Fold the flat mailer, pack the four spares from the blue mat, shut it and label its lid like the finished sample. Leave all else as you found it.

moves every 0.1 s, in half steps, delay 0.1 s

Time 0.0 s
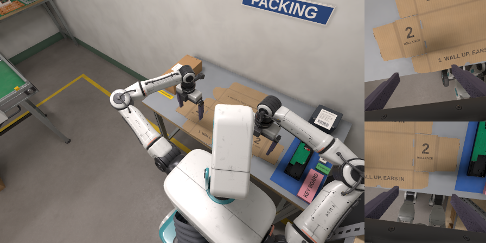C554 R559704359500600500574500433128e606648301 L489711417500600500574500433128e419649389

hold
B495500506
B482500520
B466499538
R494496498 L494498496 B455498550
B452498554
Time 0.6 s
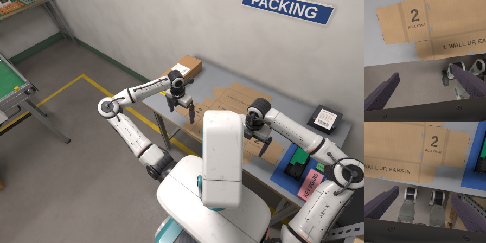C554 R547704356500600500579500439128e601648302 L472711408500600500579500439128e408648378

R500500500 B457498549
L500500502 B468498536
L502500502 B485499517
R504502502 B499500506
L506502504 B505500507
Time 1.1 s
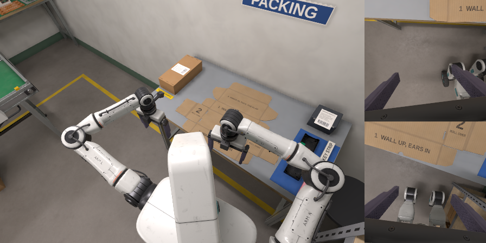C554 R526704347500600500587500450128e584648301 L445711389501600501587500450128e383649347

B506500514
B507500522
L498500500 B509501529
B511501535
B513500541
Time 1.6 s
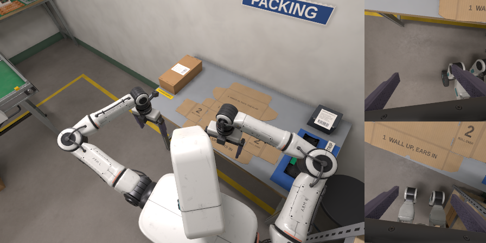C554 R522704354500600500590500457128e584648311 L438711389500600500590500457128e380649344

B514500547
L500500500 B516501553
B518501558
L498502500 B520501563
R500500500 B521501567
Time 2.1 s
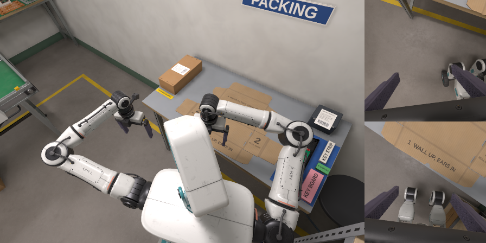C554 R507704367500600500597500475128e577648336 L418711385500600500597500475128e370649330

R498500500 B522502571
B523502575
B524502578
B525502579
L498498498 B525502581
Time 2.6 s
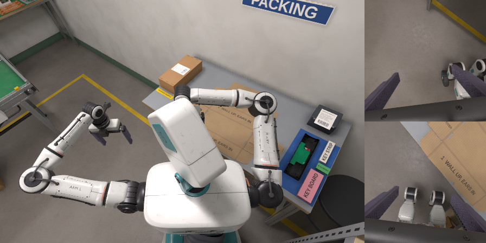C554 R481704381500600500600500504128e558648370 L391711373500600500600500504128e361649307

B526502583
B526502583
B526502583
B526502583
L500500500 B525502582
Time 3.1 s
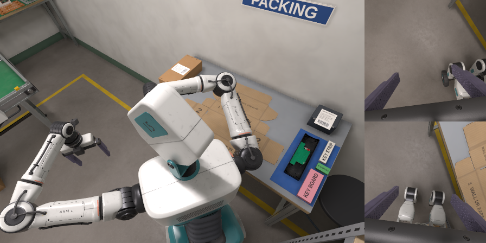C554 R450704387500600500594500535128e526648400 L367711351500600500594500535128e359650279

B525502580
B524501578
B523501575
B522502572
B522502568
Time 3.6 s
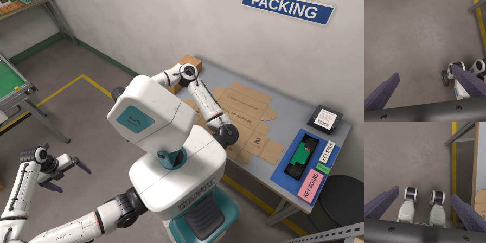C554 R421704383500600500579500561128e489648419 L351711324500600500579500561128e366649253

B520501564
B518501559
L502500500 B517501554
R500500500 B515500549
L500500502 B513500543
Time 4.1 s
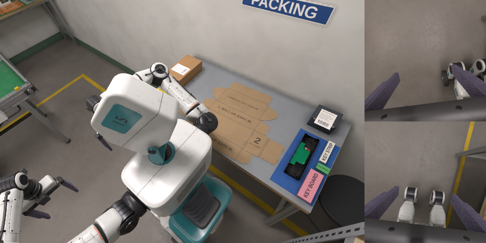C554 R399704374500600500563500578128e456648425 L345711301500600500563500578128e376649234

B511500537
B510501530
B508500524
R500500502 B505500517
L500500502 B503500510
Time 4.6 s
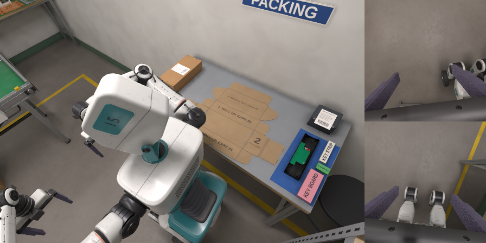C554 R388704368500600500553500585128e437648425 L344711289500600500553500585128e383649225

B503500502
B510500491
B523500477
L498502504 B538499463
R498502504 B550498453
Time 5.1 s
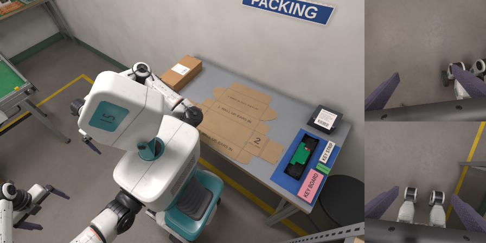C554 R384704375500600500556500583128e435648428 L337711297500600500556500583128e377649230

L498500504 B556497447
B556497446
B550498451
B541498460
B528499472
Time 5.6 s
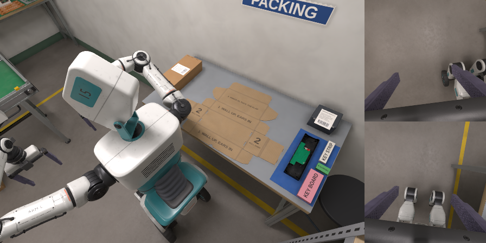C554 R372704408500600500571500570128e432648451 L311711341500600500571500570128e338648267

B513500487
L502498496 B501500495
B497500493
B497500485
B498500476
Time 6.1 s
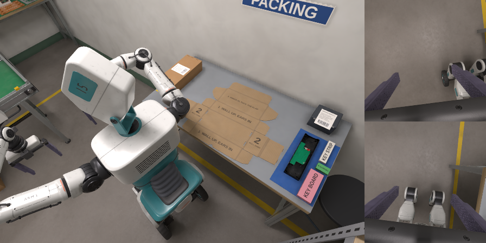C554 R373704415500600500575500567128e434648457 L308711351500600500575500567128e328648279

B498500469
B497500462
B496500456
L500500502 B496500450
B496500444
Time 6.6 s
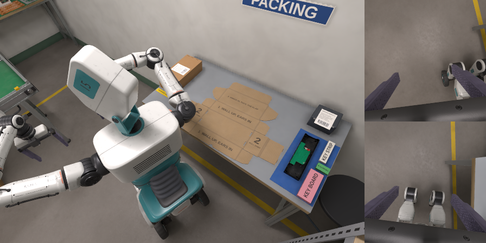C554 R383704422500600500583500556128e448648455 L310711368500600500583500556128e321648292

B495501439
R502500500 B494501434
R502500500 B493500430
B493500426
B493501423
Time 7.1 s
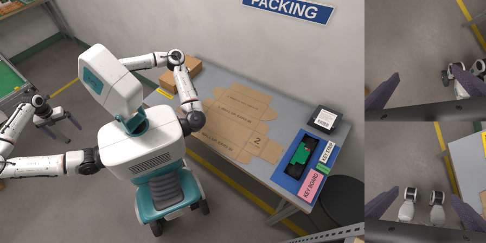C554 R405704432500600500594500533128e475648448 L321711397500600500594500533128e313648320

B493501421
B493500419
L502500502 B492500418
B492501417
B492501418
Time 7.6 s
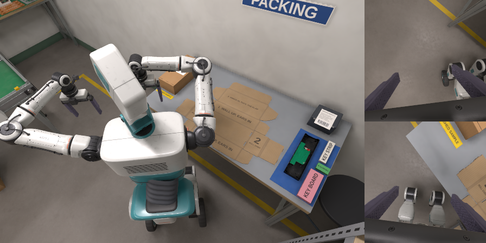C554 R434704435500600500600500503128e505648429 L343711428500600500600500503128e312648356

B493501419
B493500420
B493500422
B493500425
B493501428
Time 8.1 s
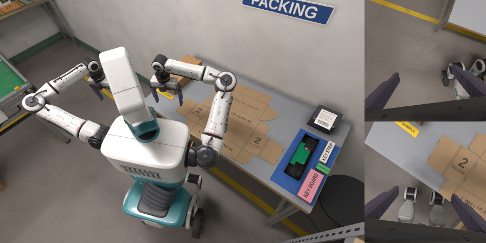C554 R462704429500600500596500472128e528648402 L373711450500600500596500472128e322648392

B494501432
L498500500 B494500437
B495500442
B495500447
B496500453
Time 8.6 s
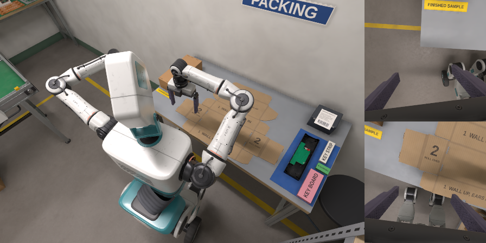C554 R482704419500600500586500450128e540648375 L401711461500600500586500450128e338648417

B496500459
L500500498 B497500466
R498500502 L498500498 B497500473
L498500500 B498500481
B499500488
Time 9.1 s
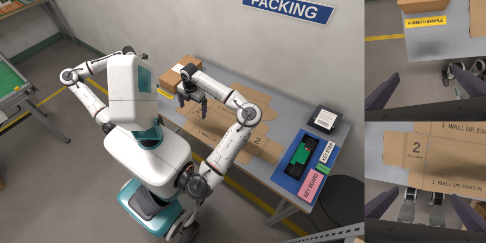C554 R492704411500600500579500439128e544648358 L418711463500600500579500439128e350648430

L498500500 B500500495
hold
hold
hold
hold
R500498500 L500496500
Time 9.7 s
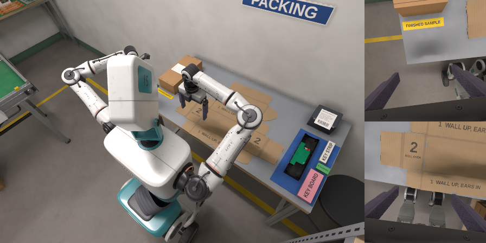C554 R493704410500600500578500437128e544648356 L419711463500600500578500437128e351649431

R500488500e500488500 L500488500e500486500
R500472500e500470500 L500472500e500472500
R500458500e500460500 L500458500e500460500
R500450500e498456500 L500450500e502454498
R500450500e498456500 L500452500e502456498
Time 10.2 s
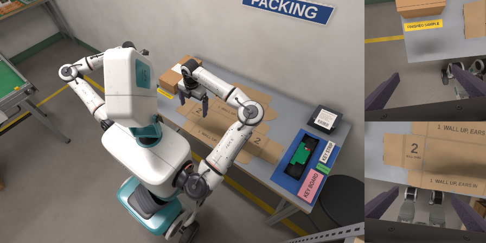C554 R493697410500600500578500437128e544642356 L419704463500600500578500437128e351643431

R500458500e500460500 L500458500e500460500
R500462500e500460500 L500462500e500460500
R500462500e500460500 L500462500e500460500
R500460500e500460500 L500460500e500460500
R500462500e500462500 L500462500e500462500
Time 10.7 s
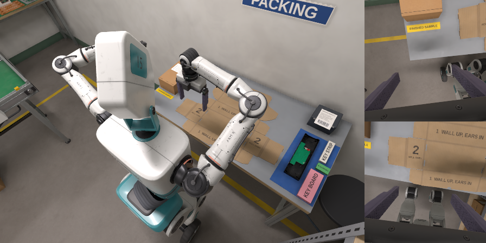C554 R493685410500600500578500437128e543631356 L419692463500600500578500437128e351631431

R500464500e500464500 L500464500e500464500
R500468500e502466500 L500468500e500466500
R500478500e504470502 L500478500e498470502
Re504484500
L500500500
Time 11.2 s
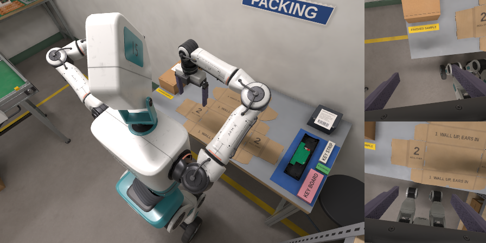C554 R493677410500600500578500437128e544621356 L419684463500600500578500437128e351622431

hold
hold
hold
R520514485500500500496 L500498500500500500460
R543532467500500500488 L500498500500500500460
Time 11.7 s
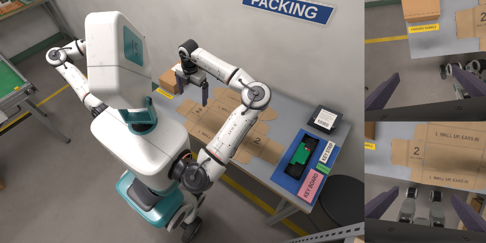C554 R493677410500600500578500438128e544621356 L419684463500600500578500437128e351621431

R563546454502500502500 L502498500500500500460
R574556444502498502482
R578560440 L500500500500500500466
R578560440500500502492e556538418
R580560440e548538413
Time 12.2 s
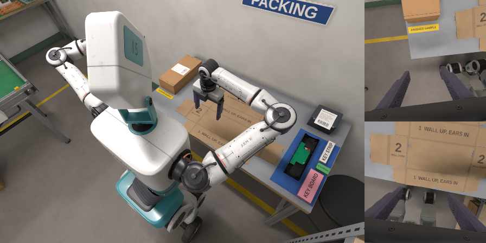C554 R512692396499600502579502438102e560630340 L419684463500600500578500437075e351621431

R580560438500498500493e543542407
R580560438500498500500e533542407
R578560440500500500493e525542407
R578560440500500500500e517540404
R580560440500498500492e509538402
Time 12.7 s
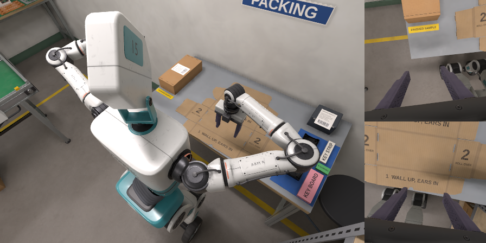C554 R534708379497600502579504439087e571641314 L419684463500600500578500437075e351622431

R580560440e501534408
R576558442500500500496e494532414
R565548452e492524430
R551538461500500500500e489510452
R527522479e495508474
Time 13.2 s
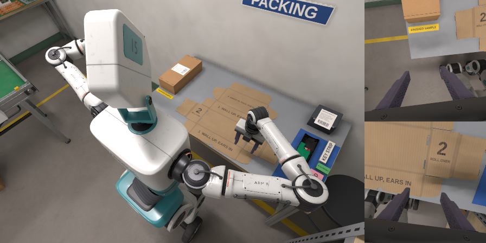C554 R554723364496600503579505439075e571650290 L419683463500600500578500437075e351621432

R508504494e498506492
Re500498500
hold
hold
hold
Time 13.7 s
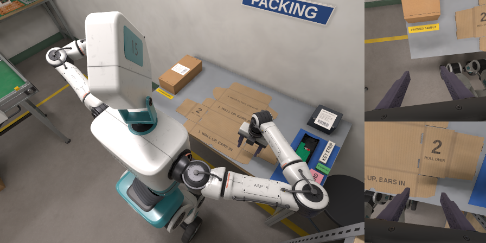C554 R556725362496600503579505439075e570651287 L419684463500600500578500437075e351622431

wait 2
L500502502500502500500
L500504504502504498500
L502506506502508496500
L502508508504512496500e494506498
L504510512506514496500e492504496
